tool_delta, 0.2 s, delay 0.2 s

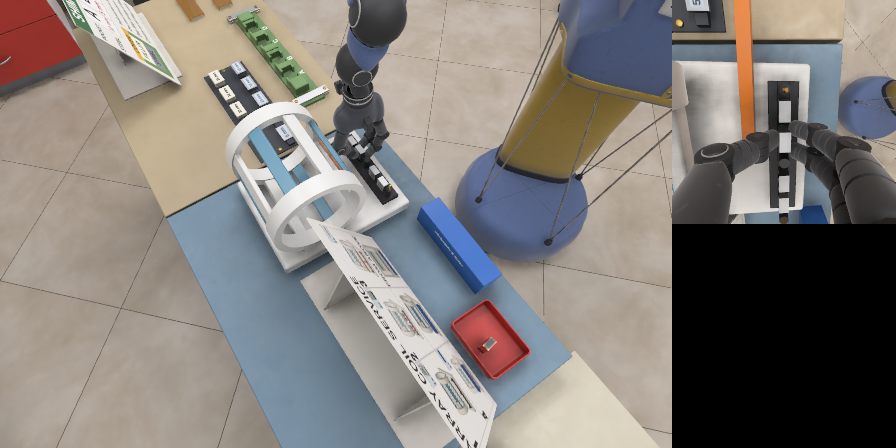R 46 765 576, 6 100 4, 89 -7 46, 9, tips 0 -16 176, 15 15 178, -15 17 178. Base. Camera 844, -1 90 44, 100 1 0

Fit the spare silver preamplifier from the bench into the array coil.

R500499507500500500501t500499500i500501500m500501500 B500500500
